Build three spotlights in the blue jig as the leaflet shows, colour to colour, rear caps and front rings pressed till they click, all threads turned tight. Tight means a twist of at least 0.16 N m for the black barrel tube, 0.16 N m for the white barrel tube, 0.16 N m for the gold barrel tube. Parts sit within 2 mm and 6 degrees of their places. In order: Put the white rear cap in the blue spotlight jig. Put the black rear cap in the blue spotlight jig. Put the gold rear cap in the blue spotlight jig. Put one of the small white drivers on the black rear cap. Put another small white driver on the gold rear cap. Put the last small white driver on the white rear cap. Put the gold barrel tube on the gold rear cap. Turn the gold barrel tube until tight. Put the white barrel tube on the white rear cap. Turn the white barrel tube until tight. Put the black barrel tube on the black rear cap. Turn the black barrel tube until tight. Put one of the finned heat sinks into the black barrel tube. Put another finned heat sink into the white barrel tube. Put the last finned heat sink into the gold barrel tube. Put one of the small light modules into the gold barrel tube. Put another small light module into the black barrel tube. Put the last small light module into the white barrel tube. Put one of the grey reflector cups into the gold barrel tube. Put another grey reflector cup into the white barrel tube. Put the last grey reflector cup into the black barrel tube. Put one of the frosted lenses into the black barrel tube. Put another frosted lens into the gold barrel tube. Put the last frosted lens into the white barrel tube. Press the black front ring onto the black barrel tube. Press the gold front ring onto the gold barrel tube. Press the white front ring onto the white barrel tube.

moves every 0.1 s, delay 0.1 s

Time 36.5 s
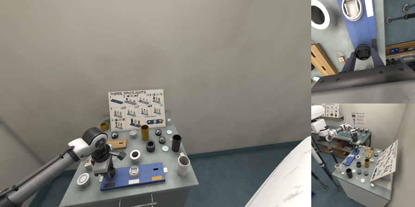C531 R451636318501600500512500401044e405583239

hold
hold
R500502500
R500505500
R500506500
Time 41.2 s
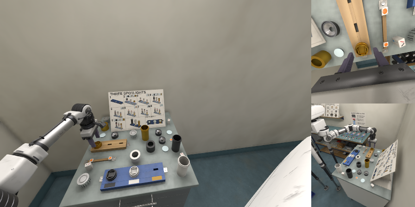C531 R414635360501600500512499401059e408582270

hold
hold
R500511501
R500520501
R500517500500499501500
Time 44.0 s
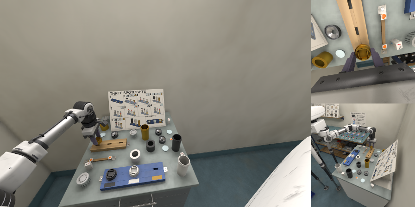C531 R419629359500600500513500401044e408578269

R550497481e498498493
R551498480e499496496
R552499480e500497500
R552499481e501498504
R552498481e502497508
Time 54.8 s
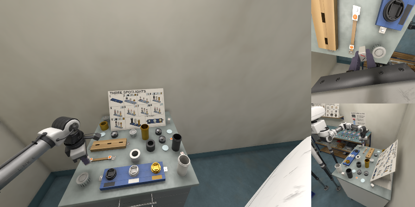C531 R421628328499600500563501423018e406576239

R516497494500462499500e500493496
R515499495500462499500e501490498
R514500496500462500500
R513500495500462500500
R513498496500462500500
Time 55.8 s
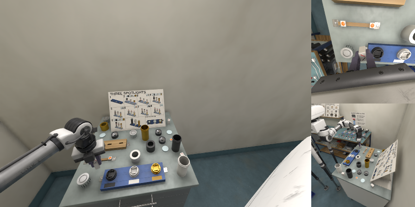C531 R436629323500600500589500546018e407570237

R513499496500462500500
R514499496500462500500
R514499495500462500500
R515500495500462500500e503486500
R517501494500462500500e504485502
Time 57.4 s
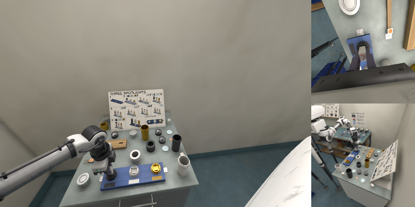C531 R451634317500600500487500599018e409561239

R500506500
R500506500
R500506500
R500504500
R500502500
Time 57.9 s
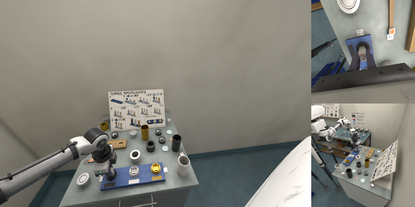C531 R451637317500600500487500599018e408562239

hold
hold
R500501500500500500515
hold
hold
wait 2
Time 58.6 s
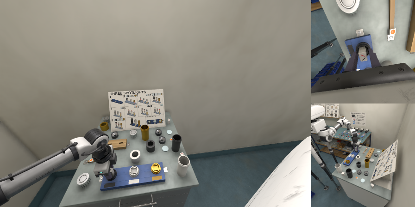C531 R451638317500600500487500599033e408563239

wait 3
R500489500
R500478500e504487497
R501474500
R501476500
R500486500
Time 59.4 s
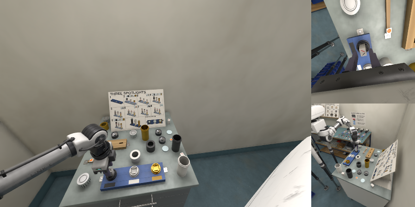C531 R451630317499600500487500599033e409559238

hold
hold
R500500500
B501499500
B508495500
B521488500
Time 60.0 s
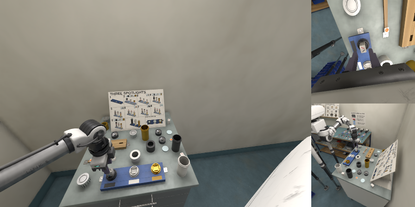C530 R451627317500600500487500599033e410558239

B532482500
B535480500
B528484500
B514492500
hold
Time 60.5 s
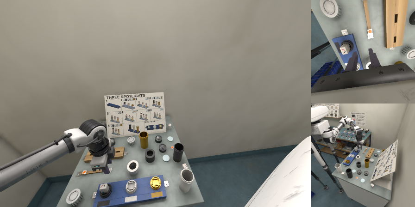C531 R451627317500600500487500599033e410557237

hold
hold
hold
hold
hold
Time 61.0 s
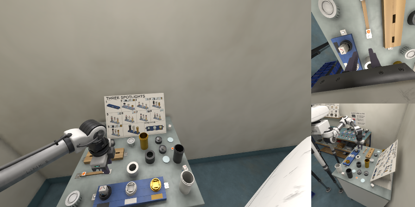C531 R451627317499600500487500599033e410557238

R506492506500504501500
R514485514500509501500
R523486523499517502500
R530489530498524504500e499507556
R534492535498530505500e503511565
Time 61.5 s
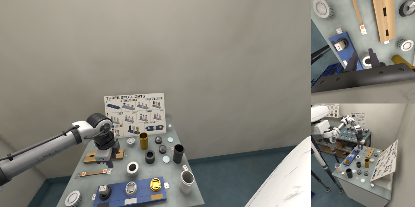C530 R457622323498600500501500600033e410555247

R535493536497534505500e511502564
R533493533496536506500e517496559
R531493531495536506500e520496554
R529494529494536505500e522497549
R527494528494536505500e524498545
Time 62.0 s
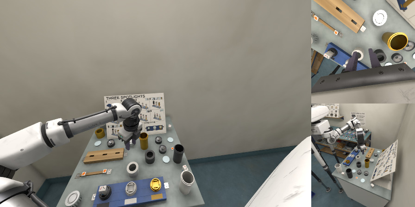C531 R476617343485599498565511575033e419556286

R526494527493536505500e526499542
R526494527492535505500e528498539
R526494527492535504500e531493535
R526494526491535504500e532493532
R525494526490535505500e534498532
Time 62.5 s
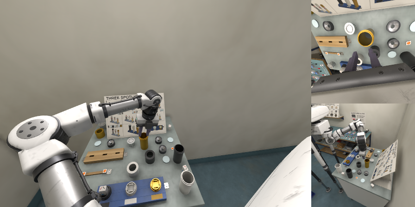C531 R489615356476597496594524522033e431555303

R526494526489535505500e535502531
R526494527488535504500e536503529
R526494527487535504500e538503527
R527494528487534504500e540505526
R529494529487534504500e543504524
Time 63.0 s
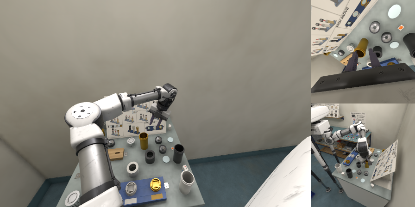C531 R503611371465593495584529454033e451555320

R530496530485534504500e549501521
R531498532485533504500e554502519
R534503535485532503500e558508518
R535510536485529503500e563512514
R530523531488523503500e558514509
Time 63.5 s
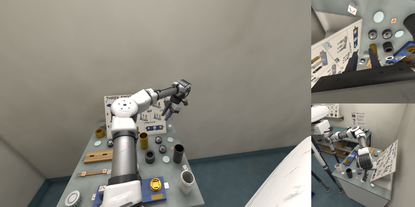C531 R520610388455589493538512408033e479558331

R523534524493516502500e545522508
R513538515497509501500e524523505
R505539507e508521504
R500533503e500515503
R500525501
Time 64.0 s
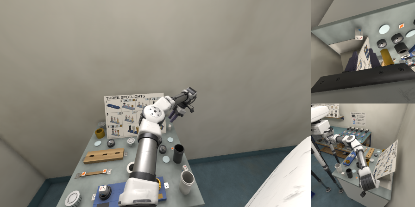C531 R530627399450586493513500401033e500569335

R500513500
hold
hold
hold
R500501501500503500508
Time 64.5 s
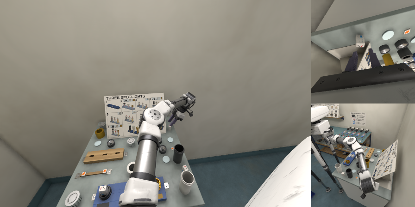C531 R530634399450586494513500401033e500572336

R499504502500508500500
R499505502500511500500
R499506502500512500500
R499506502500512500500
R500506502500512500500
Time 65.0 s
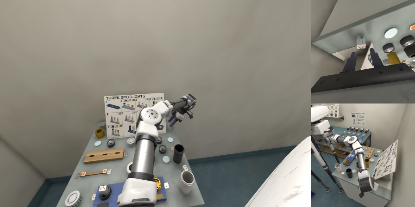C531 R530636400450586501498500400041e496572336

R500505502500512500500
R500505502500511500500
R500506502500507500500
R500506501e500499500
R499506500
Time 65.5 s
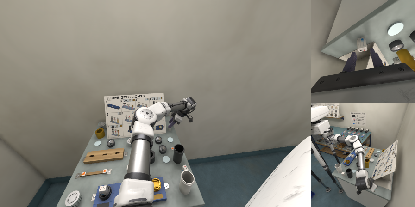C531 R530639401451587511478500402041e492571336

R500505500
R500506500
R500506500
R500506500
R500505500
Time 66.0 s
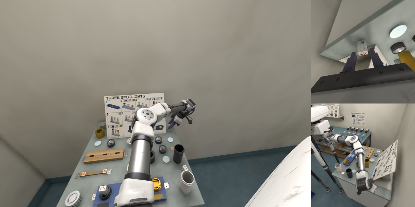C531 R530642401451587511478500402041e492572336

R500505500
R500506500
R500505500
R500503500
hold
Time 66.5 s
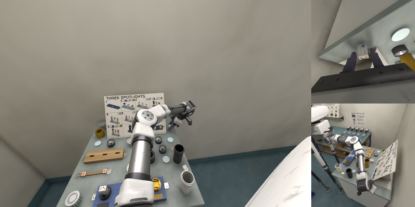C531 R530645401451587511478500402041e492574336

hold
R500500500500500500460
hold
hold
hold
hold
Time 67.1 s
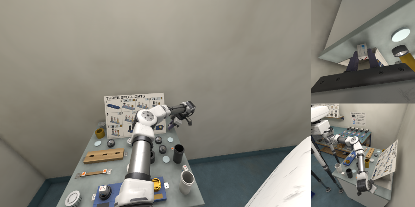C531 R530645401451587511478500402027e492574336

hold
R500487500
R500473499500501500500
R500461495499502499500e494476496
R500456489499504499500e488470493
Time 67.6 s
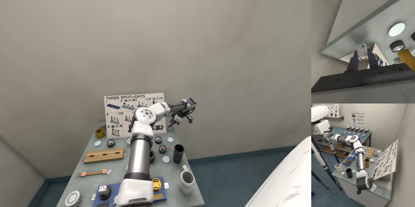C531 R530635400452587511477500403026e491568335

R501461475498510498500e474469490
R501471461497518496500e461471487
R500480455497523496500e456473483
R501486455497526496500
R502491457498528497500e460493485
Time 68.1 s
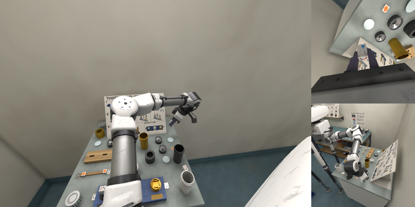C531 R530621383461590522450499414026e476555330

R502492460499529498500e461503487
R501491461500529499500
R501491460501528500500
R502491458502528501500e470509488
R502490457503528501500e472513489
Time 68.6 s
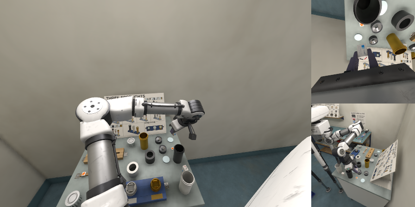C531 R531615360480590539412501452026e456552321

R501491459504524502500
R501494462504519502500
R502501470502513502500
R501507480501508501500
R500506491
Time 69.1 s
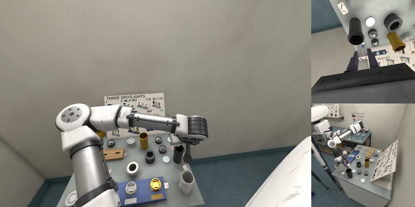C531 R531613340493587550401500487026e445555315

R500502497
hold
hold
hold
B498504500
B496511500
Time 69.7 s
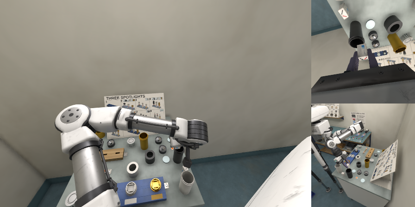C531 R531614339494587549401500487026e445555315

B493520500
B490527500
B488532500
B487535501
B487537501
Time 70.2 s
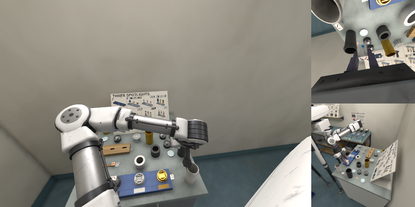C531 R531614339494587549401500487026e446556317

B487538500
B487537500
B487534500
B489529501
B492523500
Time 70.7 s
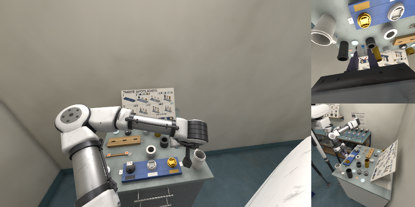C530 R531614339494587550401500487026e446556317

B495515500
B497508500
R501501501
hold
hold
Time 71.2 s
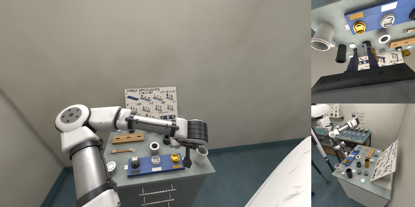C530 R531614339494587549401500487026e445556316

hold
hold
R501512500
R501525500
R502532501
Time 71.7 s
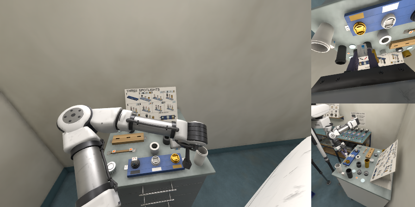C530 R531617339494587549401500487026e445556316

R502533501
R501529500
R501522500501500500500
R501512500
R500504500
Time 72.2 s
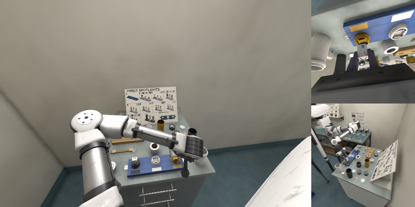C531 R532632339494586550401500487026e447564320

hold
hold
R498500499
R496502499
R497503499
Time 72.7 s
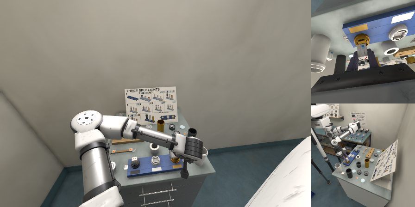C531 R532633339494586550401500487026e447565320

R499503500
R500504500
R500506500
R500507500e501499501
R500506500e502500501
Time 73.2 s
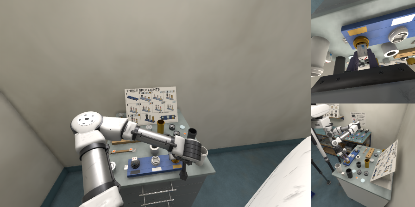C531 R531635339494586550401500487026e447566320

R500505500
R500504500
R500502500
hold
hold
R500501500499500500515
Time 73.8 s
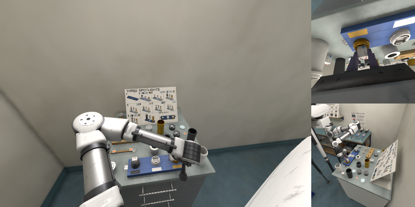C531 R531637339494586550401500487026e447566321

hold
hold
hold
hold
hold
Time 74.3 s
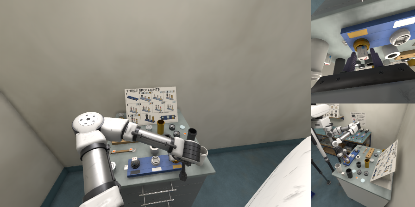C531 R531637339494587549401500487041e447566321

R500500500
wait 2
R500488500
R501475500
R503465500
R507461502498500500500
R519467508494498498500e513487504
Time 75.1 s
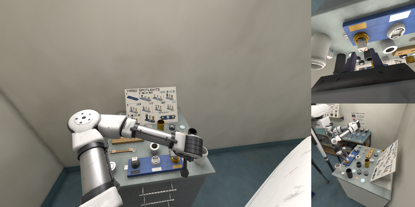C531 R532628339494587549401500487041e446562319

R532476514489496496500e526494513
R539487515485495496500
R539496514484494495500
R537503514483493495500
R537507514483493496500
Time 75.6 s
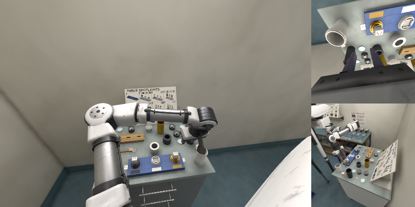C531 R550617346497596526402503478041e463563328

R537514514484493497500e537516516
R536521514486494497500e534517513
R528526511491496498500
R518529508495498499500
R510526505
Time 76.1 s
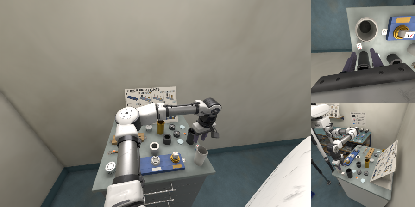C531 R567626353499600502405500468041e478571334

R504521502
R501511500
hold
hold
R499507501500500500492
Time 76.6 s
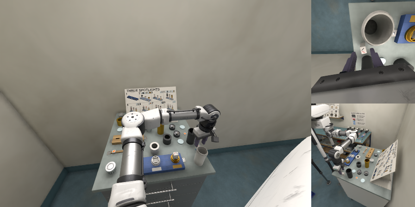C531 R570634354500600500405500467041e481576335

R499513502
R500515502e498505500
R500513502
R500511501
R500508500
